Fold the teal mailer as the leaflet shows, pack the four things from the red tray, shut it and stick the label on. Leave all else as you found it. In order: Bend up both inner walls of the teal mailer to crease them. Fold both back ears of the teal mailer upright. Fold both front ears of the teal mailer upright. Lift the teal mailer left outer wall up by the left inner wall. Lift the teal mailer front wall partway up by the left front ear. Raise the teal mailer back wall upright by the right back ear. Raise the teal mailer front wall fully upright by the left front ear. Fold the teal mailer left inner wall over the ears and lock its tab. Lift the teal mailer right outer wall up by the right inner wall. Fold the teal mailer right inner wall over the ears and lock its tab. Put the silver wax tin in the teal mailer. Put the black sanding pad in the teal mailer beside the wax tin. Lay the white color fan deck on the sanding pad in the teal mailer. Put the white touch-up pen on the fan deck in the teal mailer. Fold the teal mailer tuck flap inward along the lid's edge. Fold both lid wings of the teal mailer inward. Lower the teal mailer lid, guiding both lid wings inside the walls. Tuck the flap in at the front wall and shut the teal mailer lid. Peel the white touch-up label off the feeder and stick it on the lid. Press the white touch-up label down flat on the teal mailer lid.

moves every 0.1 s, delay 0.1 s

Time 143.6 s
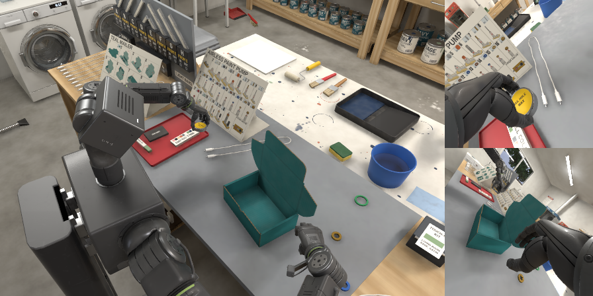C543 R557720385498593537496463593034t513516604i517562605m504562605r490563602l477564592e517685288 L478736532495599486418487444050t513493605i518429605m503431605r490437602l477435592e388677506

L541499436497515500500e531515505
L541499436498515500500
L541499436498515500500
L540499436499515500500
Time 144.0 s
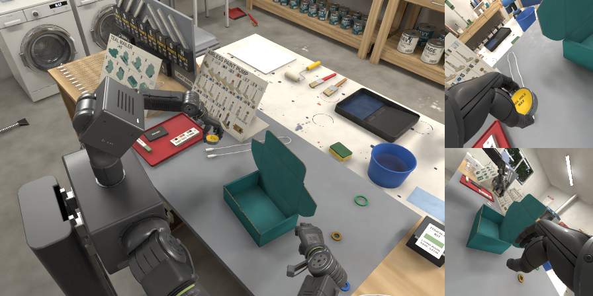C543 R557720385498593537496463593034t513516604i517562605m504562605r490563602l477564592e517685288 L491736512492598484410486458050t513493605i518429605m503431605r490437602l477435592e397682507

L539499436500515500500
L539499436500515499500
L539499435501515499500
L538499435501514498500
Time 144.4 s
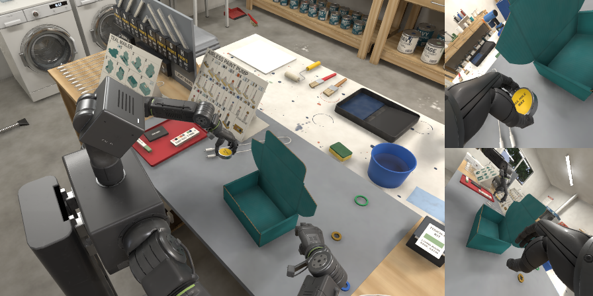C543 R557720385498593537496463593034t513516604i517562605m504562605r490563602l477564592e517685288 L505735491489598485405485474050t513493605i518429605m503431605r490437602l477435592e411688507

L538499435502514497500e552515488
L538499435503513497500
L537498435504513496500
L537499435504512496500
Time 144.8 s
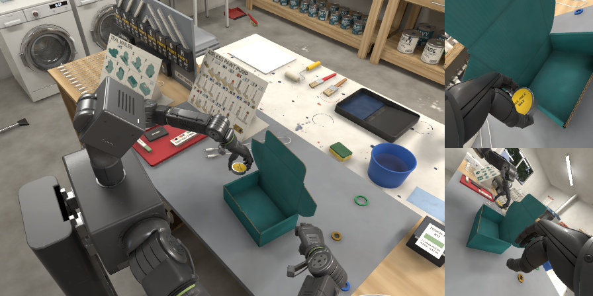C543 R557720385498593537496463593034t513516604i517562605m504562605r490563602l477564592e517685288 L517736471489599490401488489050t513493605i518429605m503431605r490437602l477435592e427694504

L537498435504511495500
L537499435504510494500
L536501436504509493500
L536507438504508493500e547509463
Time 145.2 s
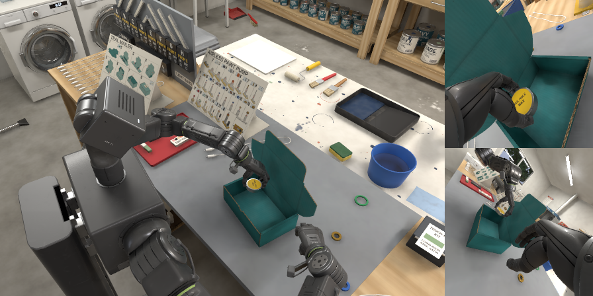C543 R557720385498593537496463593034t513516604i517562605m504562605r490563602l477564592e517685288 L530735450493600496400493500050t513493605i518429605m503431605r490437602l477435592e445698496

L533520448503507494500
L528540465502505495500
L520557483
L513568496
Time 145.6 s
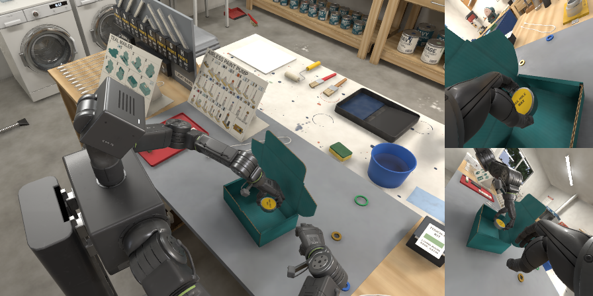C543 R557720385498593537496463593034t513516604i517562605m504562605r490563602l477564592e517685288 L542743434499600500400499508050t513493605i518429605m503431605r490437602l477435592e458702484

L506565502
L502552504
L499535503e497511492
L498518502
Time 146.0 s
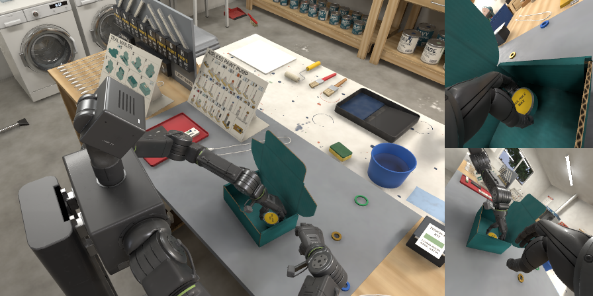C543 R557720385498593537496463593034t513516604i517562605m504562605r490563602l477564592e517685288 L545762434499600500400499508050t513493605i518429605m503431605r490437602l477435592e458710478

hold
hold
hold
hold
hold
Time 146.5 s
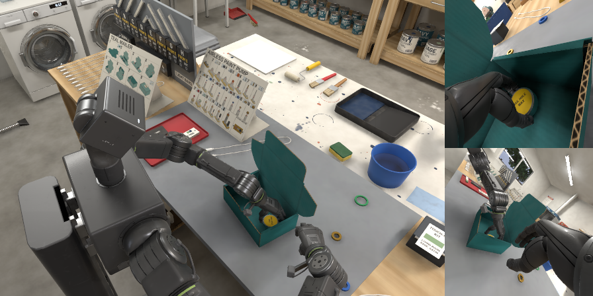C543 R557720385498593537496463593034t513516604i517562605m504562605r490563602l477564592e517685288 L544766434500600500400500508050t513493605i518429605m503431605r490437602l477435592e458711477

hold
L499499501
L498499502
hold
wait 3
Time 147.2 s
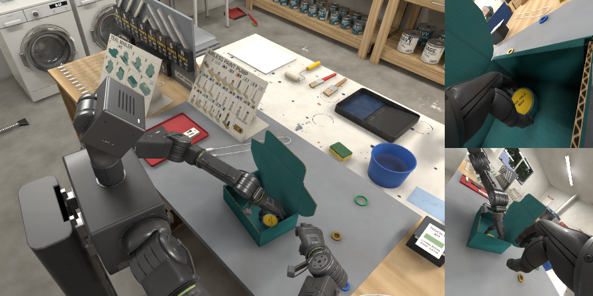C543 R557720385498593537496463593034t513516604i517562605m504562605r490563602l477564592e517685288 L544766434500600500400500508050t513493605i518429605m503431605r490437602l477435592e458711477

Lt500489499i500506499m500505499
Lt499500500i500501500m500501500
Lt500501500i500499500m500499500r500499500l500499500
Lt500501500i500498500m500498500r500498500l500498500
Lt500501500i500498500m500497500r500497500l500497500
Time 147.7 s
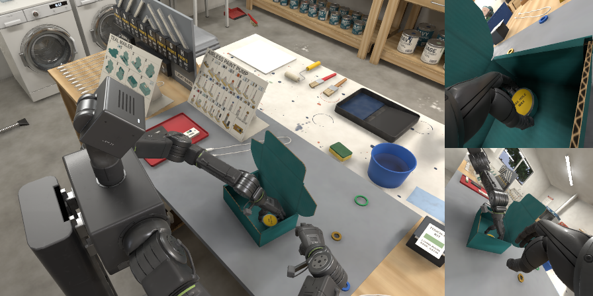C543 R557720385498593537496463593034t513516604i517562605m504562605r490563602l477564592e517685288 L544766434500600500400500508054t513495604i518428605m503430605r490436602l477434592e458711477

Lt500502500i500497500m500497500r500496500l500496500
Lt500507500i500492500m500491500r500487500l501491499
Lt500512500i500490501m500486500r500483500l500485496
L499500500t500509500m500489500
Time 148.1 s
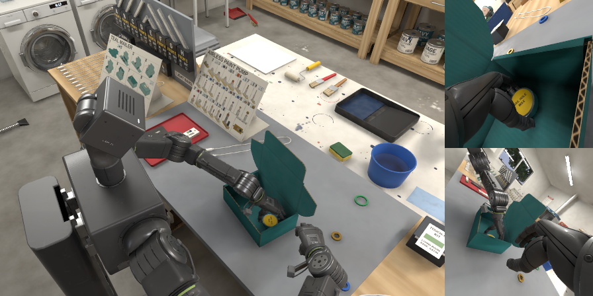C543 R557720385498593537496463593034t513516604i517562605m504562605r490563602l477564592e517685288 L544765434500600500400500508070t513502605i518419606m503421606r490423602l477424591e458711477

Li500495500r500491500
Lr500495500
hold
Lm500499500
hold
L498487500
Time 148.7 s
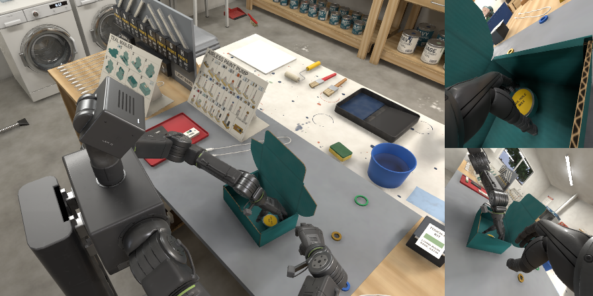C543 R557720385498593537496463593034t513516604i517562605m504562605r490563602l477564592e517685288 L544766434500600500400500508079t513507604i518415606m503415605r490414602l476417588e458711477

L497465500m501498500
L495443499m500499500
L492431498
L484433503498497501500m500501500e501474520
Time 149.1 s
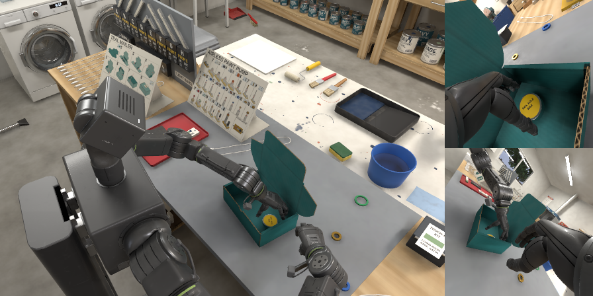C543 R557720385498593537496463593034t513516604i517562605m504562605r490563602l477564592e517685288 L544755434500600499400500508080t513507604i518415606m503414605r490414602l476417588e458709479

L475442514494492503500e490477526
L468458528490487504500e478476534
L464475538487483505500e468482535
L463488543485481506500e460488533
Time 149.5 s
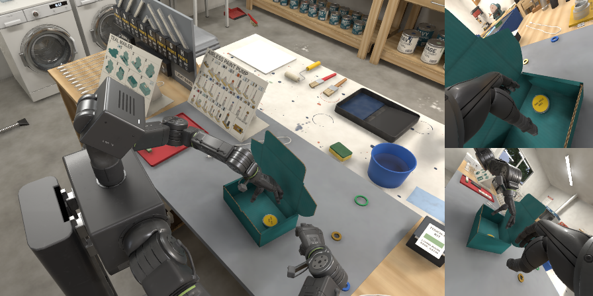C543 R557720385498593537496462593034t513516604i517562605m504562605r490563602l477564592e517685288 L535736440498600491400498497079t513507604i518415606m503414605r490414602l476417588e453700490

L463496545485480506500e455495529
L463499546485479506500e453497525
L462500546487479506500
L461500546487478505500
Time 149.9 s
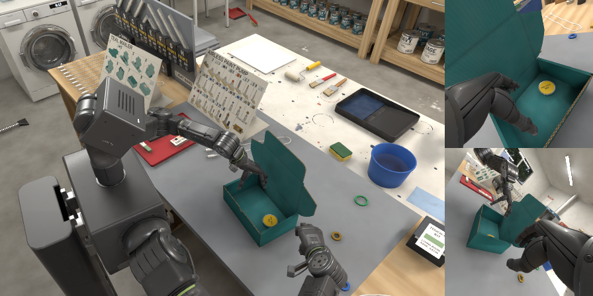C543 R557720385498593537496463593034t513516604i517562605m504562605r490563602l477564592e517685288 L525735452496597476403491478079t513507604i518415606m503415605r490414602l476417588e442698497

L461500546488478505500
L461501547489477504500
L461501547490477504500
L460501547491477504500
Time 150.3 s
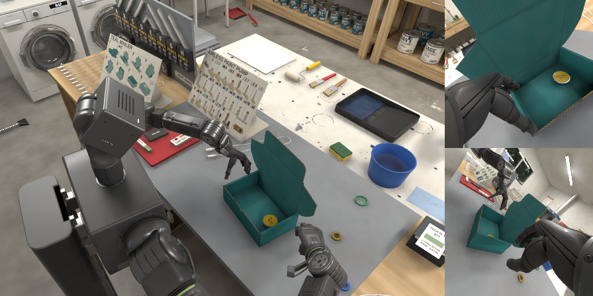C543 R557720385498593537496463593034t513516604i517562605m504562605r490563602l477564592e517685288 L513735467499593462412482456079t513507604i518415606m503415605r490414602l476417588e425697503

L459500547492477504500
L458500547493476504500
L457501547494476505500
L457501547495476505500
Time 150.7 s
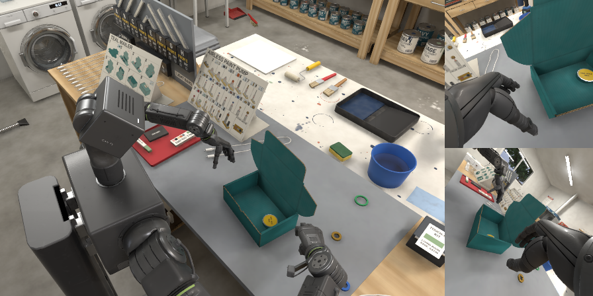C543 R557720385498593537496463593034t513516604i517562605m504562605r490563602l477564592e517685288 L500735482507589455427473437079t513507604i518415606m503415605r490414602l476417588e408691506

L456502546496476505500
L455502545497475505500
L453503544498475506500
L453502544499475506500
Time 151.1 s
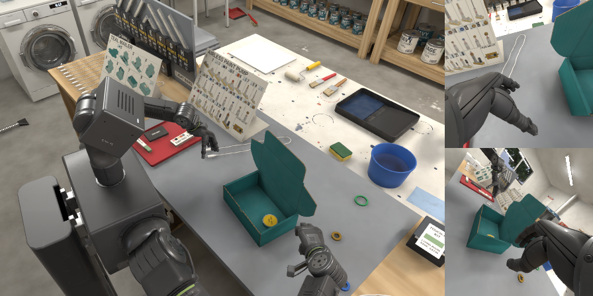C543 R557720385498593537496463593034t513516604i517562605m504562605r490563602l477564591e517685288 L486736497515587453448466421079t513507604i518415606m503415605r490414602l476417588e393683506

L452503544500476506500
L451503545501476506500
L450503545502476507500
L450504545502475507500
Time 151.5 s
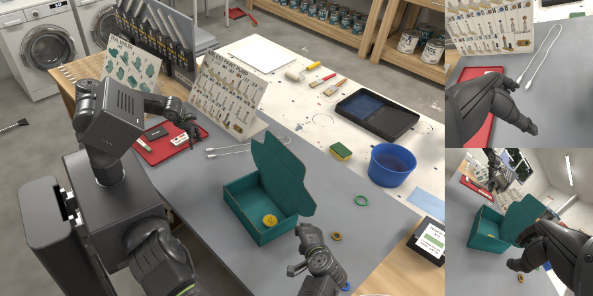C543 R557720385498593537496463593034t513516604i517562605m504562605r490563602l477564592e517685288 L471737511521588457474463411079t513507604i518415606m503415605r490414602l476417588e382673504

L450503544503476507500
L450504545504476507500
L449503545505476508500
L449504545505476508500
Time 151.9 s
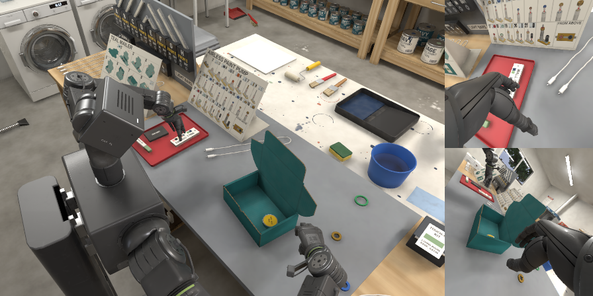C543 R557720385498593537496463593034t513516604i517562605m504562605r490563602l477564592e517685288 L455739526525591467502465406079t513507604i518415606m503415605r490414602l476417588e376665501

L449503545506476508500
L450503545506476507500
L449503545507476507500
L449504544507477507500
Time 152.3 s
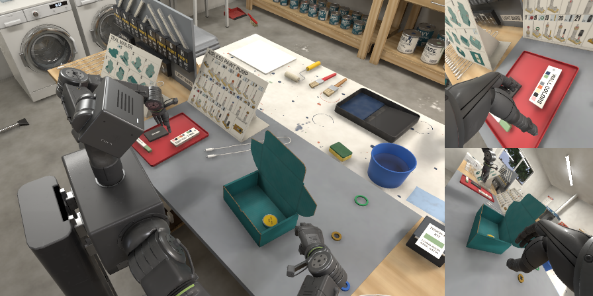C543 R557720385498593537496463593034t513516604i517562605m504562605r490563602l477564592e517685288 L439740541525594479530472409079t513507604i518415606m503415605r490414602l476417588e373660499

L450504544508477507500
L458503537507481505500
L473502523505487503500
hold
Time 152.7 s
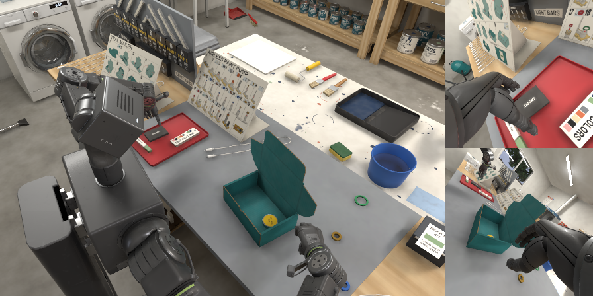C543 R556720385498593537496463593034t513516604i517562605m504562605r490563602l477564592e517685288 L423742555522597491552481417079t513507604i518415606m503415605r490414602l476417588e372659499

hold
hold
hold
hold
hold
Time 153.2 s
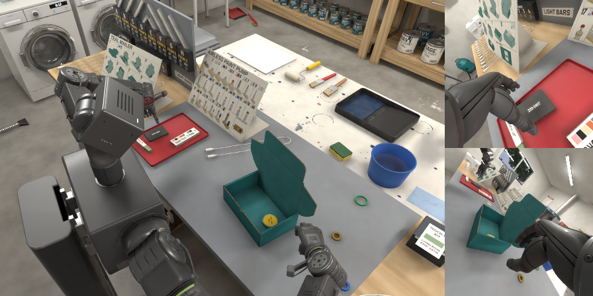C543 R557720385498593537496463593034t513516604i517562605m504562605r490563602l477564592e517685288 L422742557522597494555482419079t513507604i518415606m503415605r490414602l476417588e372659499

L500499498
hold
L500499498
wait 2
L506513502502498508500
L512527504504496515500
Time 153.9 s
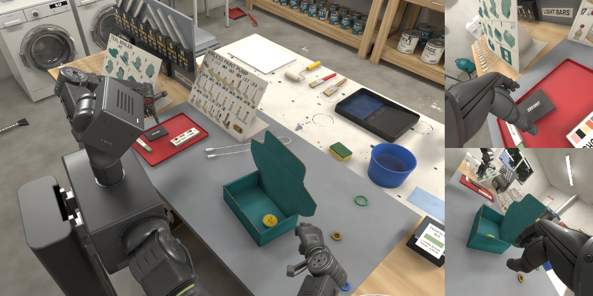C543 R557720385498593537496463593034t513516604i517562605m504562605r490563602l477564592e517685288 L422742556522597494555482419079t513507604i518415606m503415605r490414602l476417588e372659499

L515543506505495518500
L514551505505495517500
L509546503
L504536500502498506500
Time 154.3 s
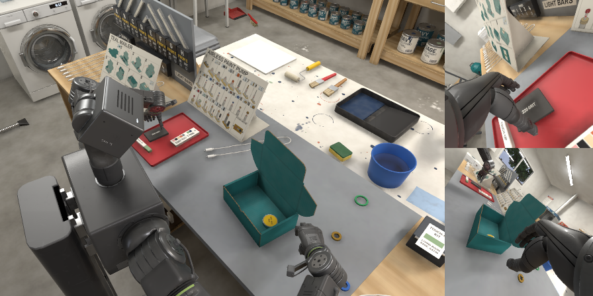C543 R557720385498593537496463593034t513516604i517562605m504562605r490563602l477564592e517685288 L425753559506600498561495421079t513507604i518415606m503415605r490414602l476417588e380673503

L500524499
L499517498
L500512499
L500509499
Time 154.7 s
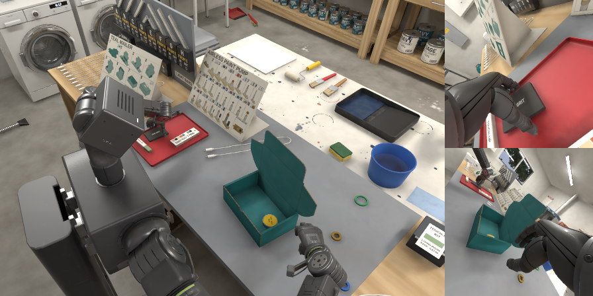C543 R556720385498593537496463593034t513516604i517562605m504562605r490563602l477564592e517685288 L426763559500600499562499422079t513507604i518415606m503415605r490414602l476417588e385682504

L500506499
hold
hold
hold
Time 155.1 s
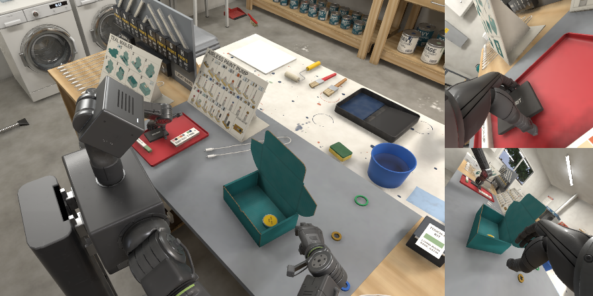C543 R557720385498593537496463593034t513516604i517562605m504562605r490563602l477564592e517685288 L426765559500600500562500422079t513507604i518415606m504414605r490414602l476417588e386683504

L499500500500500500500
hold
Lt500495500i500502500m500505500r500505500l500516504
Li500502500
Lt500496500i500501499m500505500r500505500
Lt500496500i500499499m500505500r500505500l501507501
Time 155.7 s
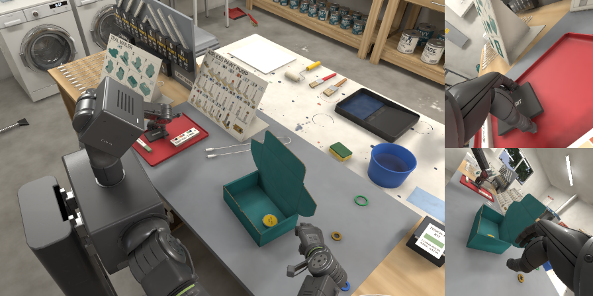C543 R557720385498593537496463593034t513516604i517562605m504562605r490563602l477564592e517685288 L426765559500600500562500422072t513503605i518419607m504417605r490418602l476429591e386683504

Lt500495500i500498499m500505500r500505500l501506500
Li500496499m500505500r500505500
Lt500501500i500493498m500505500r500499500l500504500
Lm500505500r500499500l500505500
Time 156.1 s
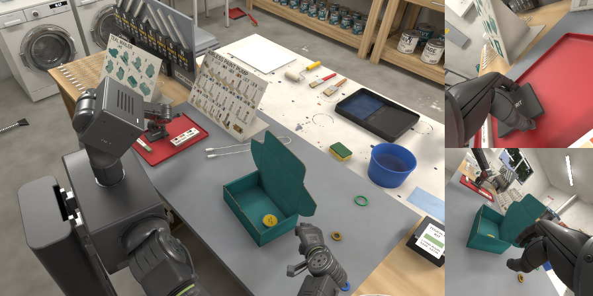C543 R557720385498593537496463593034t513516604i517562605m504562605r490563602l477564592e517685288 L426765559500600500562500422067t513500604i518419607m504422605r490422602l477437592e386683504

Lt499496500i500497499m500501500r500501500l499496501
Lt500485500i500502500m500501500l500482499
Lt501477499i500507501m500503500r500503500
Lt501477499i500507501m500507500r500504500
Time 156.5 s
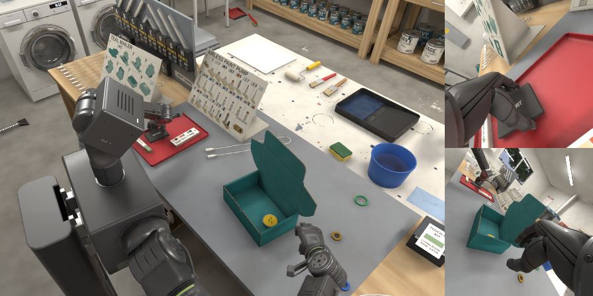C543 R557720385498593537496463593034t513516604i517562605m504562605r490563602l477564592e517685288 L426766559500600500562500422066t513499604i517418606m504422605r490421602l476432593e386683504

Li500506501m500510500l500499499
hold
Lr500505500
Lt499478498
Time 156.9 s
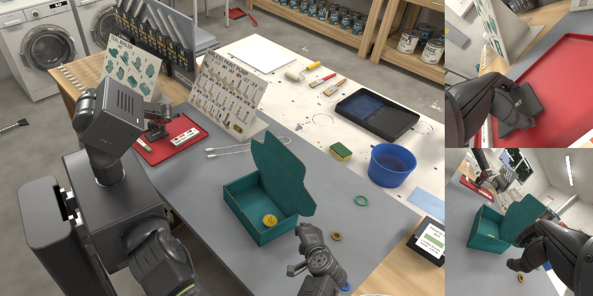C543 R557720385498593537496463593034t513516604i517562605m504562605r490563602l477564592e517685288 L426765559500600500562500422063t514497605i517421607m503422605r489421602l477425592e386683504

hold
hold
L501477497499503499500
L503454495497507498500
L506438492495513497500
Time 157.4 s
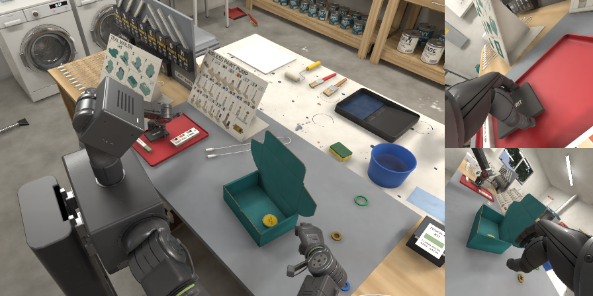C543 R557720385498593537496463593034t513516604i517562605m504562605r490563602l477564592e517685288 L427760558501600499560499420062t514497605i517421607m503423605r489422602l477426592e384680504

L509436489493518496500
L514442485492522495500t498478498r501505501
L518450481491524495500
L525464474491525495500
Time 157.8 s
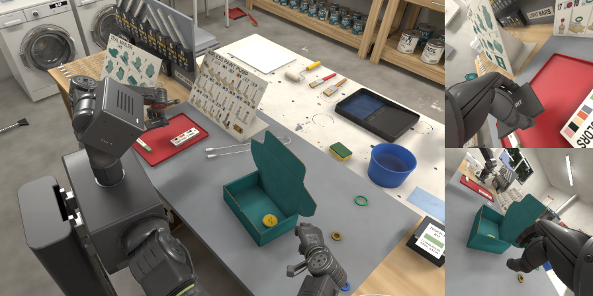C543 R556720385498593537496463593034t513516604i517562605m504562605r490563602l477564592e517685288 L430743555504600492545491411062t514497605i517421607m503423605r489422602l477425592e378669502

L531476468491525494500t498478498i500504500r501504500
L537487462492525494500
L541494458492525493500
L544497456493525493500
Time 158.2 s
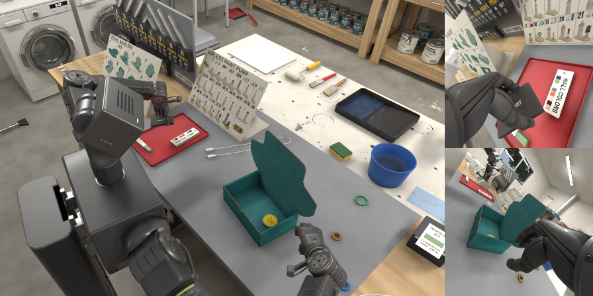C543 R557720385498593537496463593034t513516604i517562605m504562605r490563602l477564592e517685288 L440736545506598482518481404062t513497605i517421607m503423605r490422602l477425592e375663501

L545499454494524493500
L545499454494524493500
L545499453495525492500
L546499453495525492500
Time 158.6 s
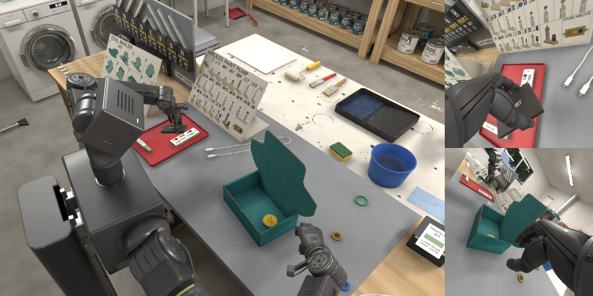C543 R557720385498593537496463593034t513516604i517562605m504562605r490563602l477564592e517685288 L455736530507596473490474404062t513497605i517421607m503423605r490422602l477425592e377666502

L546499453495525492500
L546499453496525493500e521523508
L546499453497525493500
L546499453499525493500
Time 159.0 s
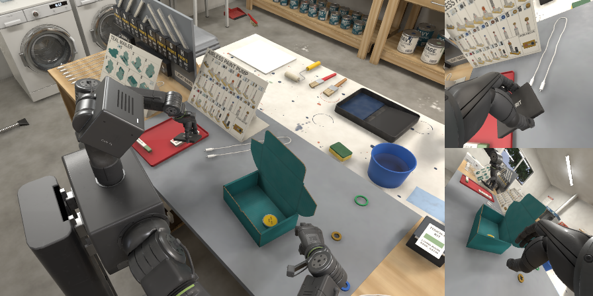C543 R557720385498593537496463593034t513516604i517562605m504562605r490563602l477564592e517685288 L472736513506594466459472414062t513497605i517421607m503423605r490422602l477424591e384675505

L545499453500526494500
L544499454501526494500
L544499453501526494500t500477498i500503500r500504500
L543499453502525494500
